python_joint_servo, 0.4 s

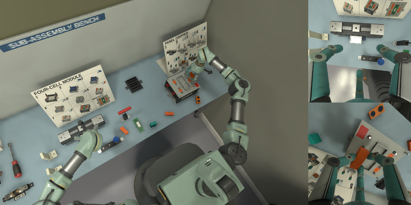R joints 90 53 -93 64 -122 105 67, 565 -473 172, 0 0 -100, 0 100 0, 31, tips 0 -19 148, 21 14 148, -21 15 148. L joints 109 61 -109 124 -134 92 -18, 492 312 237, 39 9 -92, 54 -83 15, 92, tips 0 54 147, 46 -27 147, -46 -27 147. Torso joints 453. Base. Camera 180 208 1218, 29 -29 -91, -51 -85 10
right.servo_j([1.568, 0.930, -1.626, 1.116, -2.128, 1.833, 1.178])
right.gripper.move(0.031)
right.move_thumb(0.000, -0.019, 0.148)
right.move_index(0.021, 0.014, 0.148)
right.move_middle(-0.021, 0.015, 0.148)
left.servo_j([1.902, 1.060, -1.901, 2.158, -2.344, 1.605, -0.308])
left.gripper.move(0.092)
left.move_thumb(0.000, 0.054, 0.147)
left.move_index(0.046, -0.027, 0.147)
left.move_middle(-0.046, -0.027, 0.147)
torso.move(0.453)
base.move(0.000, 0.000, 0.000)

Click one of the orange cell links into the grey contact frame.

right.servo_j([1.568, 0.929, -1.626, 1.116, -2.128, 1.833, 1.177])
right.gripper.move(0.016)
right.move_thumb(0.000, 0.008, 0.133)
right.move_index(0.010, -0.006, 0.139)
right.move_middle(-0.011, -0.005, 0.141)
left.gripper.move(0.093)
left.move_thumb(0.000, 0.055, 0.147)
left.move_index(0.047, -0.028, 0.147)
left.move_middle(-0.047, -0.028, 0.147)
